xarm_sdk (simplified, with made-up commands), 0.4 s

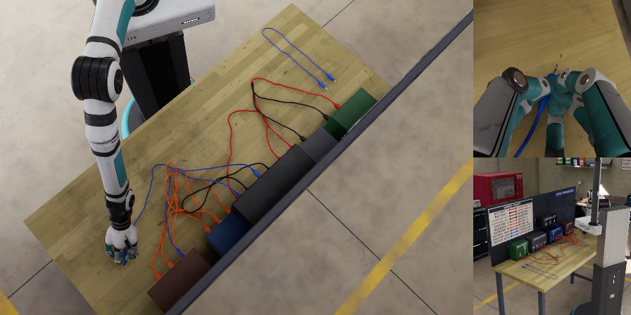R 716 -330 40, 58 -32 -75, -66 -72 -21, 2, tips 0 -8 143, 9 -3 143, 4 6 143, -4 12 145, -11 -8 145. Base. Camera 894 -44 1351, -27 15 -95, 37 93 4
arm.set_servo_cartesian([715.7, -330.1, 39.8, -164.4, -39.2, -52.7])
arm.set_gripper_position(13)
arm.move_thumb(0.0, -7.9, 143.1)
arm.move_index(8.9, -3.1, 143.3)
arm.move_middle(4.1, 5.6, 142.7)
arm.move_ring(-3.9, 12.3, 145.2)
arm.move_little(-10.9, -8.2, 145.0)
base.move(0.0, 0.0, 0.0)

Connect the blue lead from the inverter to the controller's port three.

arm.set_servo_cartesian([681.0, -321.7, 103.8, -164.2, -39.7, -48.1])
arm.set_gripper_position(62)
arm.move_thumb(0.0, 7.5, 131.4)
arm.move_index(-15.2, 5.1, 124.0)
arm.move_middle(-9.9, -14.2, 123.9)
arm.move_ring(10.1, -13.8, 123.1)
arm.move_little(16.1, 6.3, 123.0)
base.move(0.0, 0.1, 0.0)
